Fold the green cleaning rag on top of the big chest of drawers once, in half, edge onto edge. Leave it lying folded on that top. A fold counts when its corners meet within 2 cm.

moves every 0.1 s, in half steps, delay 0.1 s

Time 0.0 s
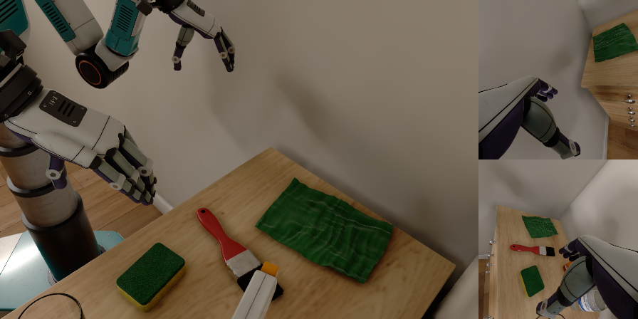C542 R457585334500600500600500499093t515490622i521603619m504605623r487605619l472601598e365569300 L481598436500600500400500501093t515510622i521397619m504395623r487394619l472398598e415613465

hold
Rm500499500
Ri498500500m500485501r500493502l500498501
Ri496500500m500461494r500464501l501481507
Ri495500500m501443477r501442485l504457503
Rm502450466r503440464l509440482
Rm502472471r504463462l509453467
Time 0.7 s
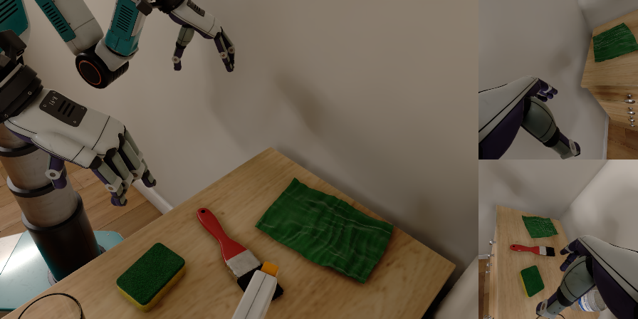C542 R457585334500600500600500499070t515490622i516603619m505547603r489546606l475557602e365569300 L481598436500600500400500501093t515510622i521397619m504395623r487394619l472398598e415613465

Rr503485473
Rm501497494l502495488
Rr500499495l502499498
Rl501499498e504512505
Re511530511
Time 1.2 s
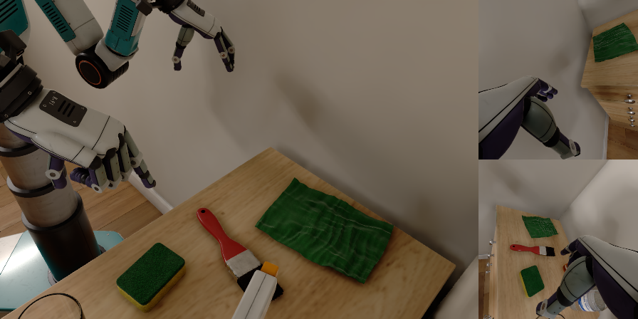C542 R457585334500600500600500499065t515490622i516603619m507536587r491532580l481533574e365569300 L481598436500600500400500501093t515510622i521397619m504395623r487394619l472398598e415613465

Rr500500498e515540516
R498498501l501500498e518544519
R498498501e519544523
R507500502t500503500i500498501e523532517 L498498501
R524500508500504500500t500507500i499495502e532502499
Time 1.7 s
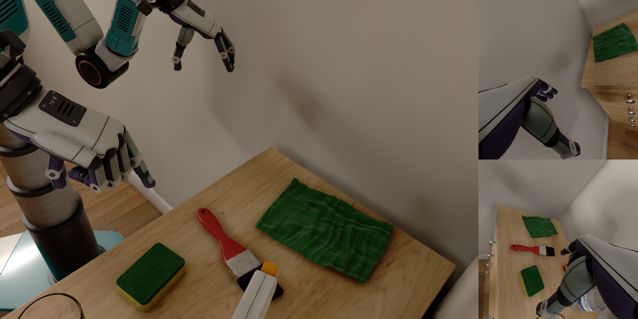C542 R457585334500600500600500498065t515490622i516603619m507536587r491532578l481532571e369579305 L481597436500600500400500501093t515510622i521397619m504395623r487394619l472398598e415613465

R546500515500508500500t500509500i499492502
R568502522500510500500t500510500i499490502
R580506526500512500500t500510500i500490502e576444476
R584510524500514500500t500511500e585466492
R586512523502516499500t500510500i500495501e592504517
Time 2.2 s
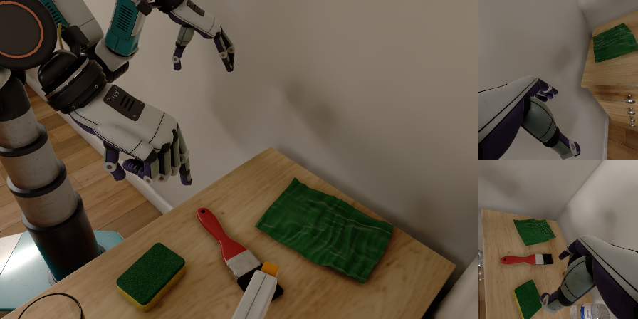C542 R476587340499600499599501488042t515506622i515589622m507536587r491532578l481532571e388570301 L481598436500600500400500501093t515510622i521397619m504395623r487394619l472398598e415614465

R591516526502516499500t500508500i500494501
R595520531502516499500t500506500i500491501
R597526532500516500500t500505500i500490501
R595530533500516500500t500505500i500494500
R593534531499516498500t500505500i500498500
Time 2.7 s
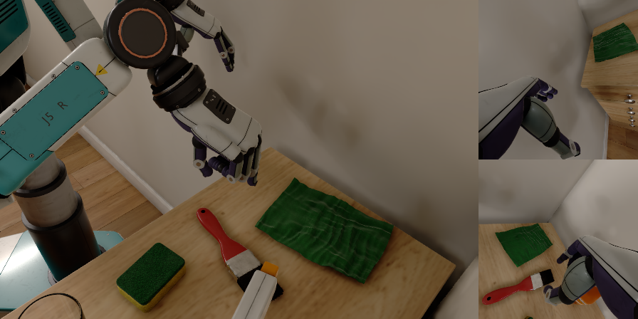C542 R502593347497600501596503473026t515517622i515578623m507536587r491532578l481532571e415579315 L481598436500600500400500501093t515510622i521397619m504395623r487394619l472398598e415614465

R592540530499516498500i500502500
R590546528502516499500t500499500
R588550529502516499500t500499500i500507500
R583558527499516498500t500501499i500501500
R578564526499516498500t501518495i501482499m500499497r500499497l501499498
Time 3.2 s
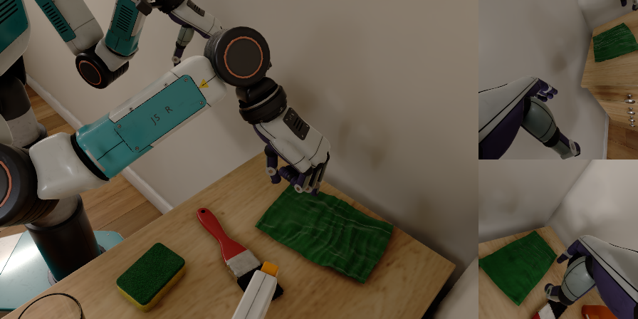C542 R524604354497600501592503460026t515518622i515582623m507536587r491532578l481532571e430583329 L481598436500600500400500501093t515510622i521397619m504395623r487394619l472398598e415614465

R571572525500516500500t500501500i500499500m499500500r500499500l501500500
R563578521500516500500i500503500
R546576515501514497500i499504500r500500501
R530568512501512497500t500498501i500497500
R517558506499510498500t500499500i500497500
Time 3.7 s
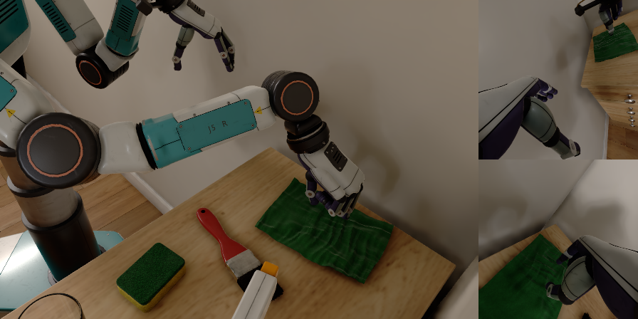C542 R541624359497600502585504448021t515521622i515577623m506536587r491531578l482532570e441584347 L481598436500600500400500501093t515510622i521397619m504395623r487394619l472398598e415614465

R510546505500506500500
R503532503500504500500
R501518502m501500500
R498510501499502498500
hold
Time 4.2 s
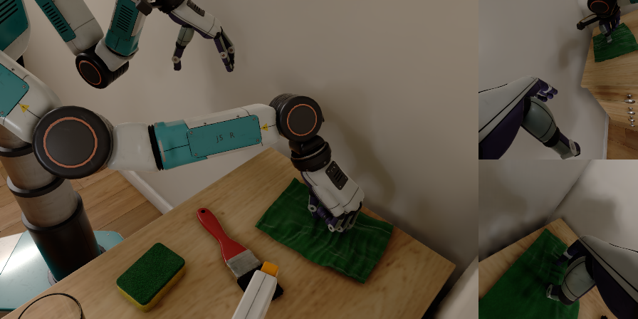C542 R543633359497600502583504444021t515520622i515575623m506536587r491531578l482532570e443585353 L481598436500600500400500501093t515510622i521397619m504395623r487394619l472398598e415613465

hold
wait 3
R499504498
R499508498501500502500
R500510500
R500508500502500499500
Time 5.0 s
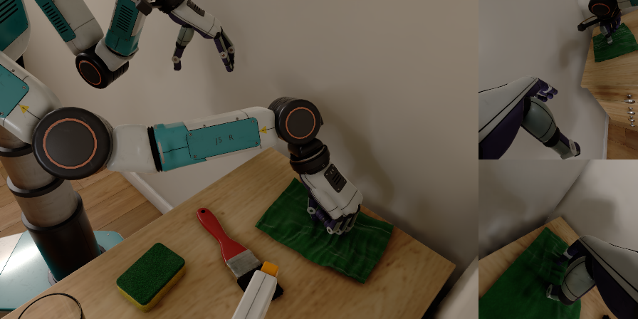C542 R543635359497600502582504443021t515520622i515575623m507536587r491531578l482532570e443585354 L481598436500600500400500501093t515510622i521397619m504395623r487394619l472398598e415613465

R500510500
R499510498
R498512501
R498518501
R498500501
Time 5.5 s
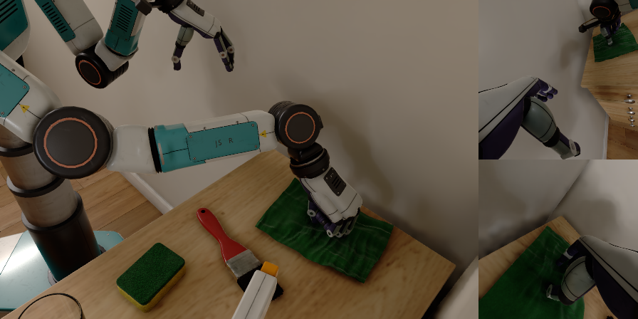C542 R543636359498600502582503443020t515520622i515574623m507536587r491531578l482532570e443586354 L481597436500600500400500501093t515510622i521397619m504395623r487394619l472398598e415613465

Ri500502499
hold
hold
Ri500501500
hold
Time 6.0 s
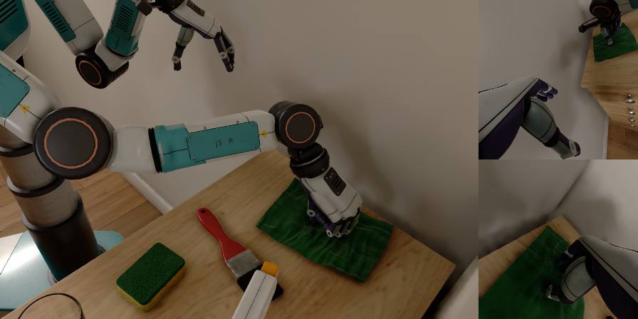C542 R543636359497600502582504443021t515520622i515575622m507536587r491531578l482532570e443586354 L481598436500600500400500501093t515510622i521397619m504395623r487394619l472398598e415614465

Rt500503500i500499500
R498502501t500506500i500495500
Rt500509500i500492500
R497504499t500511500i500490500
Rt500511500i501491500
R498506501t500509500i501491499
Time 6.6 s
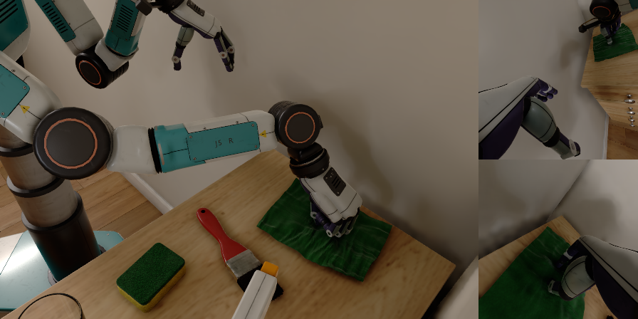C542 R543636359497600502582504443007t515530622i515568623m507536587r491531578l482532570e443586354 L481597436500600500400500501093t515510622i521397619m504395623r487394619l472398598e415613465

Rt500503500i501492499
R499506498t500503500i500499500
hold
Ri500499500
Rt501505498i501495499
R499504498t502518492i503481494m500499497r500499497l501500498
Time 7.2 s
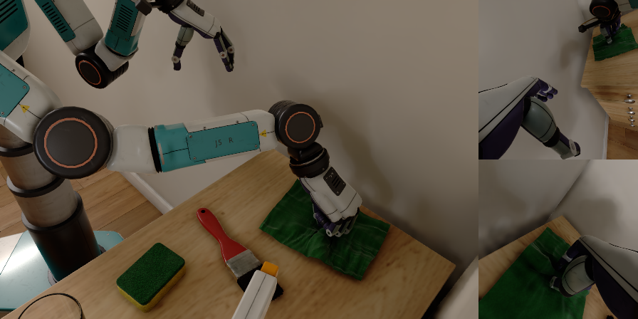C542 R543636360497600503582504443000t515535622i516560622m507536587r491531578l482532570e443586354 L481597436500600500400500501093t515510622i521397619m504395623r487394619l472398598e415614465

R499504498t504529485i505471488m500498496r500499496l502499496
Rt504527485i505473487m500498496r500499496
R500502500t503523489i504477490m500498496r500499496l502499496
R500504500t502519492i503482492m500498496r500499496l501499496
Rt501515495i502486495m500498496r500499496l501499496
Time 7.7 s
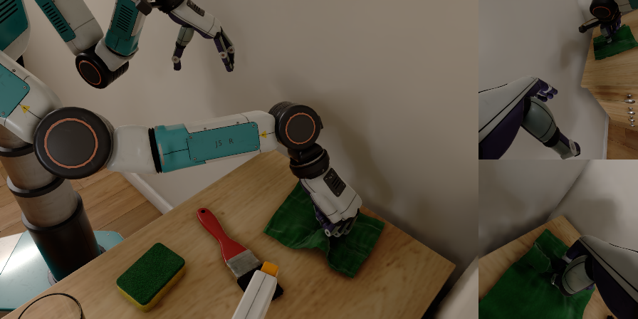C542 R543637359497600503582504443000t516541620i517554621m507535583r492530574l483531565e443586354 L481597436500600500400500501093t515510622i521397619m504395623r487394619l472398598e415613465

Rt501512497i501490497m500498496r500499496l501500496
Rt501508498i501493498m500499496r500499496l501500497
Rt501506499i501495499m500499496r500499496
Rt501505499i501496499m500499496r500500497l500501499
Rt500504499i500497499m500499496l500501502
Rt500503500i500498500m500499498r500501500l500501504
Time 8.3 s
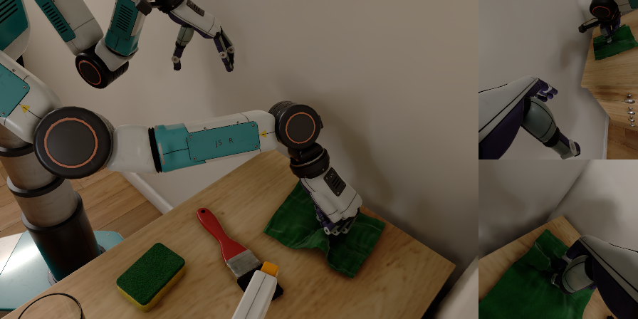C542 R543636359497600503582504443000t515541621i517555621m506534578r492528568l483531559e443586354 L481597436500600500400500501093t515510622i521397619m504395623r487394619l472398598e415613465

Rt500502500m500500501r500501502l500500505
Ri500499500m500500503r500501503l500500505
Rm500501504r499501503l500501505
Rt500501500r499501502
Rm500501504r500501502l500501503
R497506499l500500503
Rr500500501
R500500500t501504499i501495499
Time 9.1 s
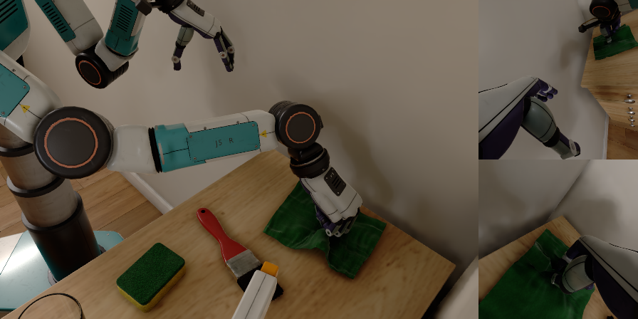C542 R543636359497600503582504443000t515541622i517556621m506535581r492531575l482531567e443586354 L481597436500600500400500501093t515510622i521397619m504395623r487394619l472398598e415613465

R497500499498500501500t501507498i501493498m500499499r500499496l501500498
R497498499i501493498m501499496l502499496
R497488499t501508497i501493498m501499496r500499496
R500476500m501499496r500499496l501500496
R501462502m500499496r500499496
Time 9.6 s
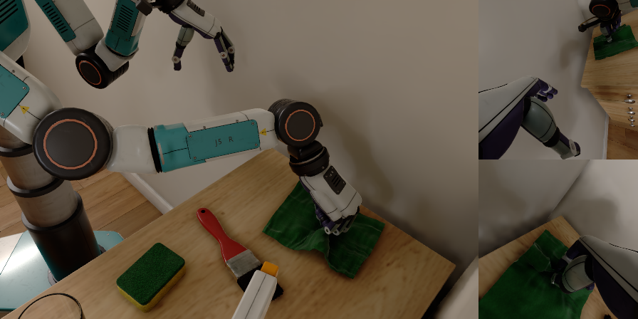C542 R543634359497600502582504443000t515541622i517555621m507534578r492530572l483530563e443586353 L481598436500600500400500501093t515510622i521397619m504395623r487394619l472398598e415613465

R500452500m500499496r500499496l501500498
R500444500m500499496r500499496l501500498
R500442500
R500446500r500500497
R500458500
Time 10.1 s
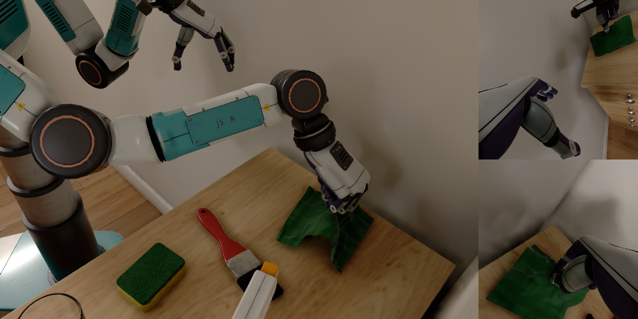C542 R543621359497600502582503443000t515541622i517555621m507533574r492528567l483530559e444583351 L481597436500600500400500501093t515510622i521397619m504395623r487394619l472398598e415613465

R498470501
R500480500r499501498
R500490500
hold
Rr500500497
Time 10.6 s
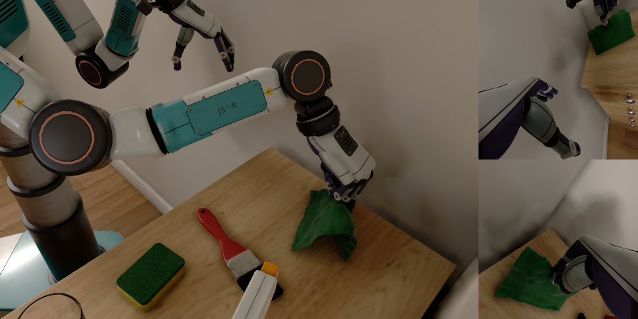C542 R543615359497600502582504443000t515541622i517555621m507533573r492529567l483531559e445581350 L481598436500600500400500501093t515510622i521397619m504395623r487394619l472398598e415613465

hold
hold
hold
hold
hold
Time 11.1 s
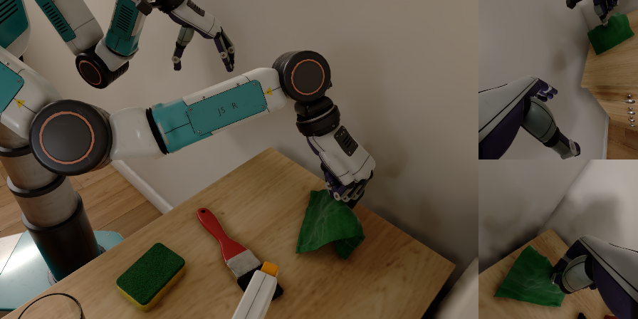C542 R543615359497600502582504443000t515541622i517555621m507533573r492529566l483531559e445581350 L481598436500600500400500501093t515510622i521397619m504395623r487394619l472398598e415613465

hold
hold
hold
hold
hold
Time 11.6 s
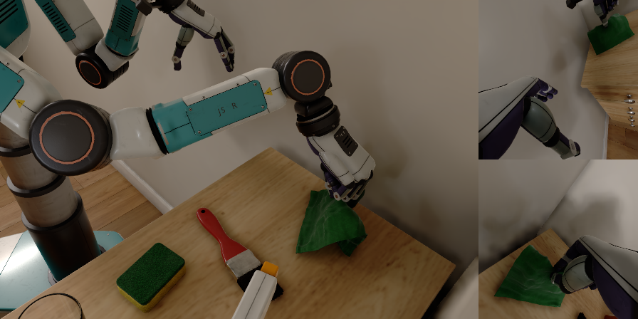C542 R543615359497600502582504443000t515541622i517555621m507533573r492529566l483531559e445581350 L481598436500600500400500501093t515510622i521397619m504395623r487394619l472398598e415613465

hold
hold
hold
hold
hold
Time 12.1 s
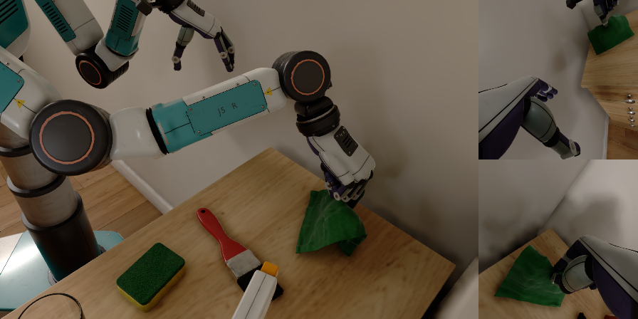C542 R543615359497600502582504443000t515541622i517555621m507533573r492529566l483531559e445581350 L481598436500600500400500501093t515510622i521397619m504395623r487394619l472398598e415613465

R489498504497500499500
R476500509497500497500
R461500515498502494500
R451500518496502495500
R444504521495500493500e462530474
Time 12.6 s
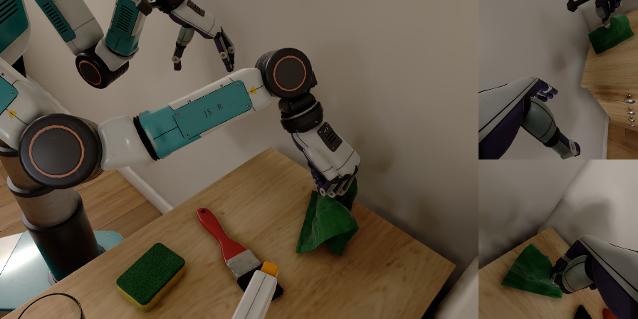C542 R537615362500600500582500443000t515541622i517555621m507533573r492529566l483531559e441585348 L481598436500600500400500501093t515510622i521397619m504395623r487394619l472398598e415613465

R440510522495500493500
R442516522496500495500
R444524521496500495500
R446534520495500493500
R448540520495500493500
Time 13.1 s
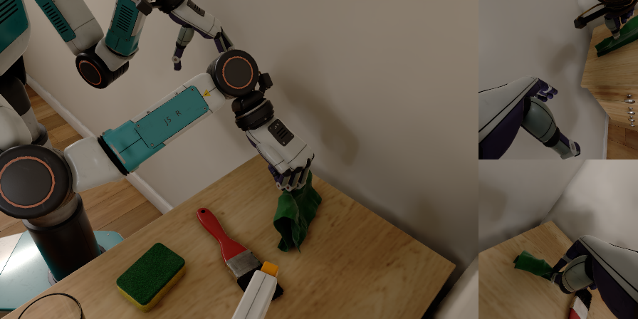C542 R521620368507600495582492443000t515541622i517555621m507533573r492529566l483531559e430594342 L481598436500600500400500501093t515510622i521397619m504395623r487394619l472398598e415613465

R453544518496500495500
R459546517496500495500
R466542513
R476536509e479510495
R485526506
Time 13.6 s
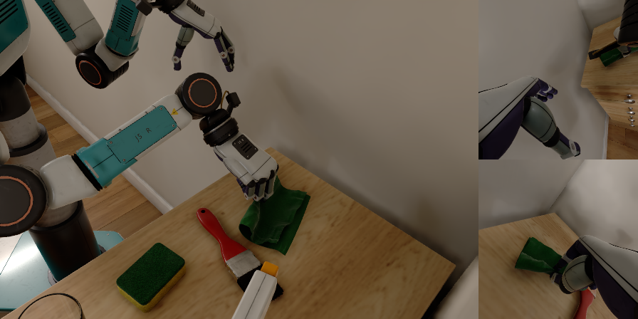C542 R510633372511599492581486443000t515541622i517555621m507533573r492529566l483531559e418602341 L481597436500600500400500501093t515510622i521397619m504395623r487394619l472398598e415613465

R491516504
R494508502
hold
hold
R504500499
R507500497
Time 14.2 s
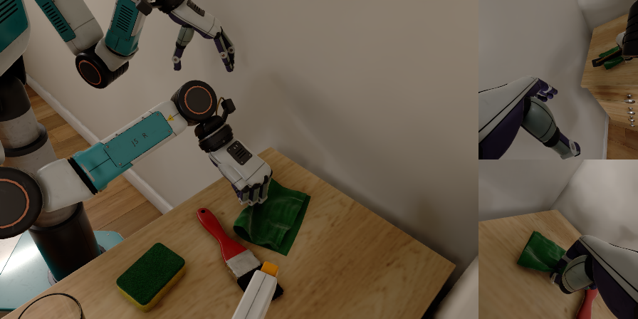C542 R508635372511599492581486443000t515541622i517555621m507533573r492529566l483531559e417602341 L481598436500600500400500501093t515510622i521397619m504395623r487394619l472398598e415613465

R509500496
R509500496
hold
hold
hold
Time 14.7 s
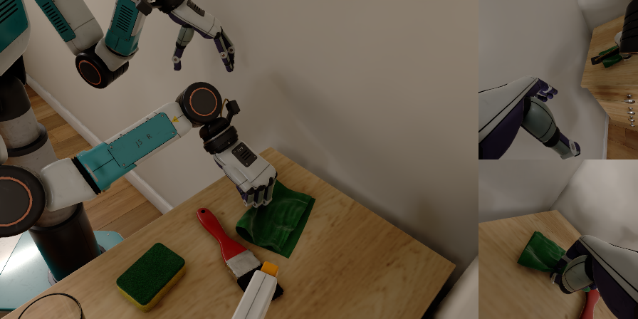C542 R511635372511599492581487443000t515541622i517555621m507533573r492529566l483531559e418602341 L481598436500600500400500501093t515510622i521397619m504395623r487394619l472398598e415613465

hold
R500498500r499500499l500500501
R500496500t500500499i500501500m500500502r499501502l500500502
R500494500t500485501i499514502m500502505r499501506l500500505
R498492501t500476500i498523502m500502508r500501505l500501510
R497486499t500478500i499521501m499503509r500500506l500501506
R496476500i499512500m499501505r500500505l500501504
R493460494m500501503r500501503l500501502
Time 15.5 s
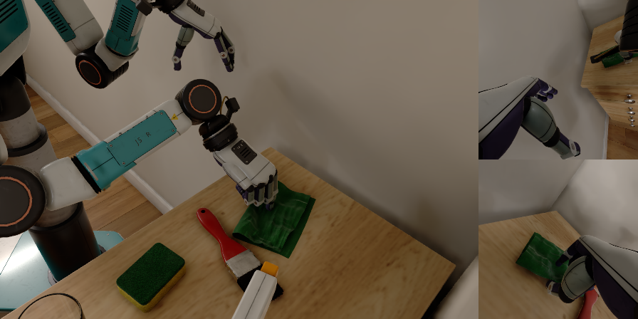C542 R510633372511599492581486443019t515521622i515575623m507535581r492530573l482531566e418602341 L481598436500600500400500501093t515510622i521397619m504395623r487394619l472398598e415613465

R491446486m500500502r500501502l500501502
R485438471r500501502l500501502
R481438460m500500502l500501503
R480442446m500500502e487472449
R479450437
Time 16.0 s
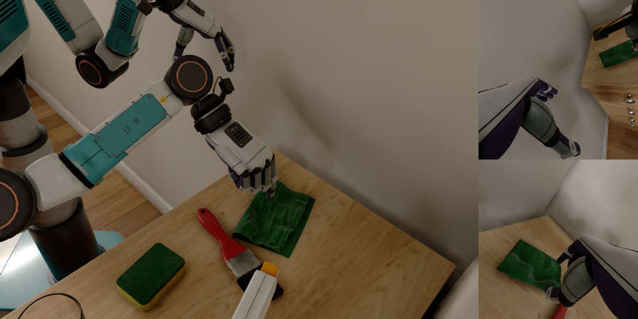C542 R507619366511599492581486443027t515516622i515580623m506536585r492531578l482532569e418598335 L481598436500600500400500501093t515510622i521397619m504395623r487394619l472398598e415613465

R482462441
R485474448
R490480461
R493488475
R495494487
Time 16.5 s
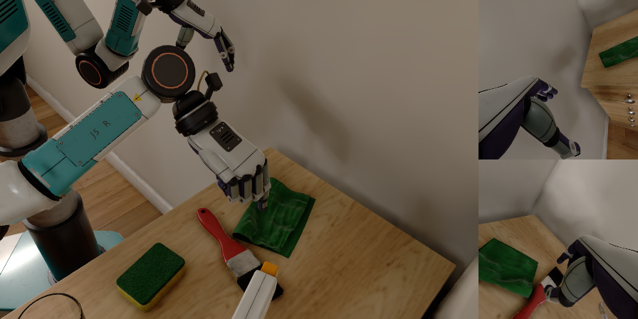C542 R503609351511599492581486443027t515516622i515580623m506536587r492531578l482532570e412592323 L481598436500600500400500501093t515510622i521397619m504395623r487394619l472398598e415613465

hold
hold
hold
hold
hold
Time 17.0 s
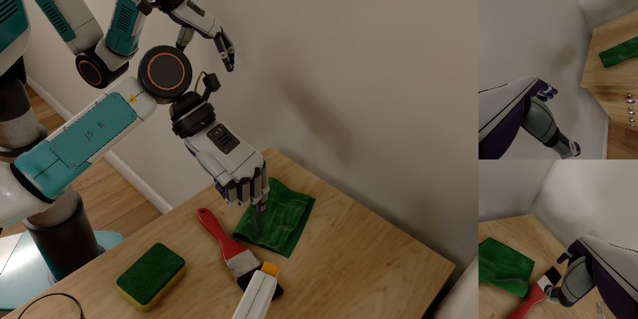C542 R502609349511599492581487443027t515516622i515580623m506536587r492531578l482532570e412591322 L481598436500600500400500501093t515510622i521397619m504395623r487394619l472398598e415613465

hold
hold
hold
hold
hold
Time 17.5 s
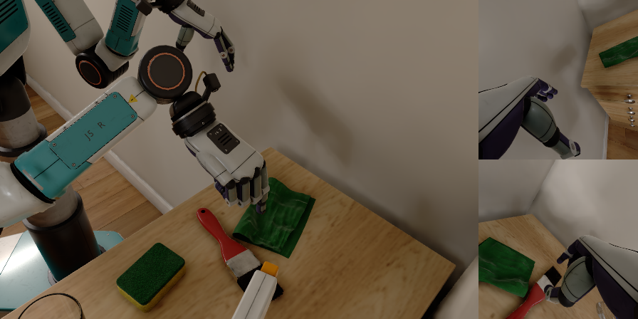C542 R502609349511599492581486443027t515516622i515580623m506536587r492531578l482532570e412591322 L481598436500600500400500501093t515510622i521397619m504395623r487394619l472398598e415613465

done
